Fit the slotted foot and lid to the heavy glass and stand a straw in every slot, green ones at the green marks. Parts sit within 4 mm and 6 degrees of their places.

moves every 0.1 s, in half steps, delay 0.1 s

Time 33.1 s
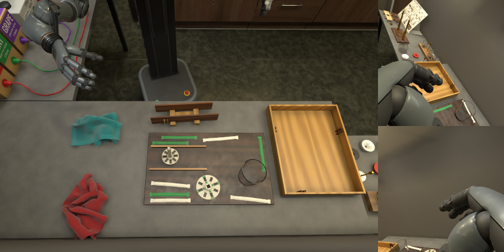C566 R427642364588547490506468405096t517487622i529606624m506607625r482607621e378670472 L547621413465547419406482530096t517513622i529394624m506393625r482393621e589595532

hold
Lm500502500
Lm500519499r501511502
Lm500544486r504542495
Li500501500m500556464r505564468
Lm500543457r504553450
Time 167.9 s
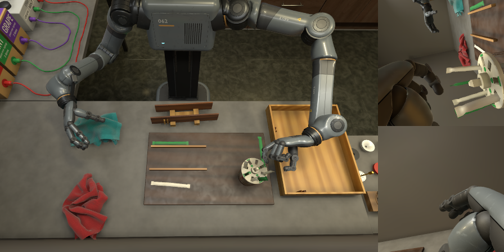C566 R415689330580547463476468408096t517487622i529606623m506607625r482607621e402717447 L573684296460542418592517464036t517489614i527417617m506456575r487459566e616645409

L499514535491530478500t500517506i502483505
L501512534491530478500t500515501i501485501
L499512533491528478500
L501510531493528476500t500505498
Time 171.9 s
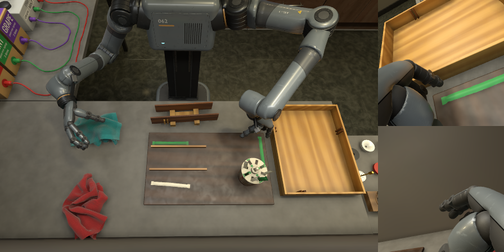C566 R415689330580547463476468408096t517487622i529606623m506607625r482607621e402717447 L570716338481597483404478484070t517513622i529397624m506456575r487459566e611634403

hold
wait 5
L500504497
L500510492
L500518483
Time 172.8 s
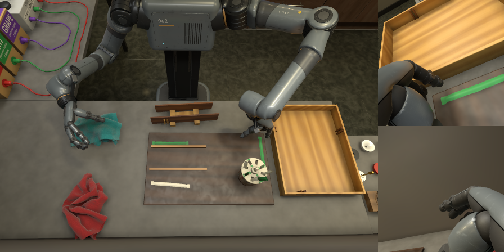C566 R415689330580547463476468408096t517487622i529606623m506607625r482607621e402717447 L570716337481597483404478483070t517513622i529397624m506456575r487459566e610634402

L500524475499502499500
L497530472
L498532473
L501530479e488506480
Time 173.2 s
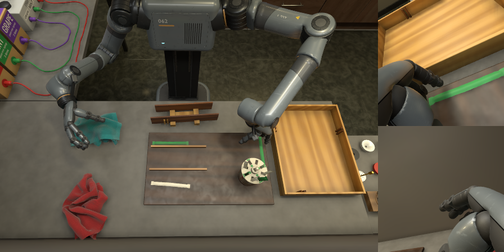C566 R415689330580547463476468408096t517487622i529606623m506607625r482607621e402717447 L570722332481597483404479484070t517513622i529397624m506456575r487459566e608637398

L500526486
L498520493
L500518497
L500512500
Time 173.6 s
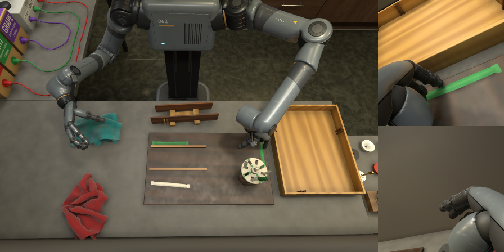C566 R415689330580547463476468408096t517487622i529606623m506607625r482607621e402718447 L570727329481597483404478484070t517513622i529397624m506456575r487459566e606639394

L500508500i500498499
Li500497499
L503508500
hold
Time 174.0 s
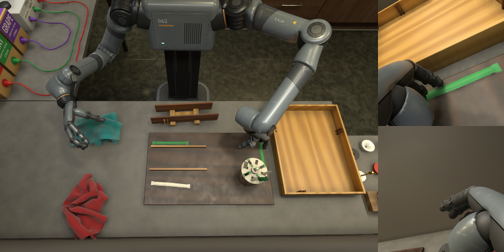C566 R415689330580546463476468408096t517487622i529606623m506607625r482607621e402717447 L570728329482597482403479484070t517513622i529396624m506456575r487459566e606639394

Li500497499
L503508500
Li500497499
hold
hold
Li500497499
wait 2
L503506500
L501504501
L497502500i500497499
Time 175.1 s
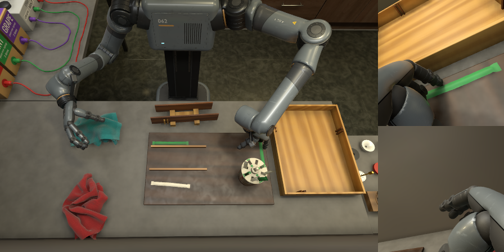C566 R415689330580546463476468408096t517487622i529606623m506607625r482607621e402718447 L569728329483597482403480484071t517513622i529395624m506456575r487459566e606639393

L492500500
L486500500
L482500502
L482498502
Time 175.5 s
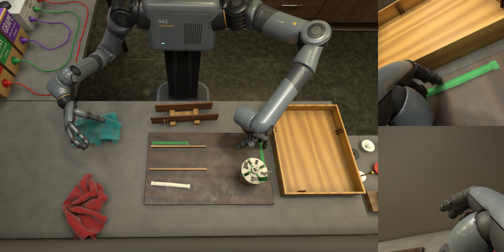C566 R415689330580547463476468408096t517487622i529606623m506607625r482607621e402718447 L568728329482597482403479484073t517513622i529392623m506456575r487459566e605639393

L486498500i500502501
L494490500
L501480499i500503501
L504476501
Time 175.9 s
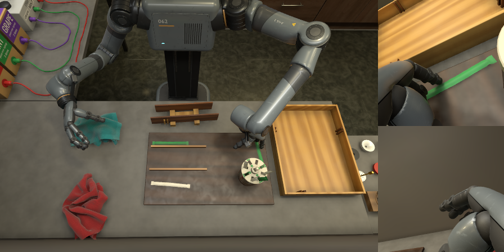C566 R415689330580547463476468408096t517487622i529606623m506607625r482607621e402718447 L565727329481597483404479484072t517513622i529393623m506456575r487459566e604639392

L504478501
L503484500
hold
hold
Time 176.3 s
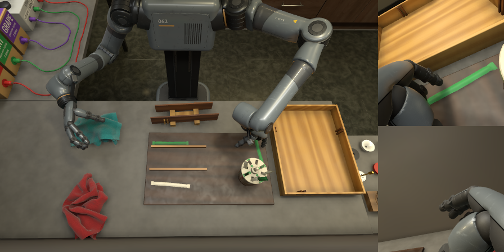C566 R415689330580546463476468408096t517487622i529606623m506607625r482607621e402718447 L566722330481597483404479484071t517513622i529395624m506456575r487459566e605638393

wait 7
L500500503t500492502i500505501
L500500506499498499500t500486502i499512501
L502498510496496496500t500483499i499515499
L502498513493496496500t500487495i499513496
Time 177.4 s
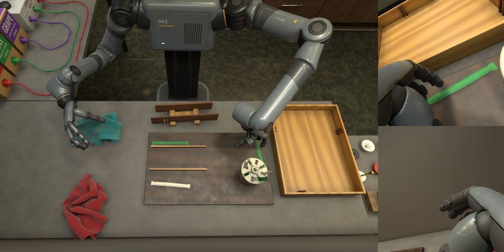C566 R415689330580547463476468408096t517487622i529606623m506607625r482607621e402718447 L566722330482597482404479484062t517507623i528400625m506456575r487459566e605638394

L500500517491496494500t500489489i499512489
L503500520491494494500t500488486i499512486
L503498520491492492500t500489489i499511489
L502500521491492492500t500489494i499510494
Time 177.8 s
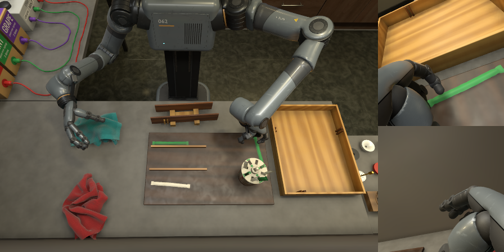C566 R415689330580546463476468408096t517487622i529606623m506607625r482607621e402718447 L566722333486596476403481482035t517489614i527419615m506456575r487459566e606637395

L500500520490494493500t500490498i499510498
L502500521490494493500t500489499
L502500521491492492500t500499499i500501499m500500499
L502500521491492492500t500504500i500501500m500499500
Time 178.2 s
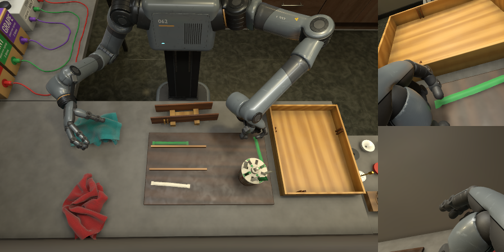C566 R415689330580546463476468408096t517487622i529606623m506607625r482607621e402718447 L567722337493595468404485478016t517476608i526431609m506456575r487459566e607637396

L502502521493494493500t500502500i500504500m500499500
L503500520490494493500t500498500m500500501
L502500521490492493500t500496500
L500500520490492493500t500495500
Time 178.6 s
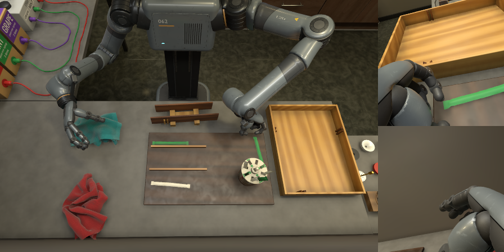C566 R415689330580547463476468408096t517487622i529606623m506607625r482607621e402718447 L568722341500592462404489474015t517477608i526435609m506456575r487459566e607637396

L500500517493494493500
L502500516494496494500t500500499i500502499m500500499
L502502513496496496500t500500499i500500501
Li500501500
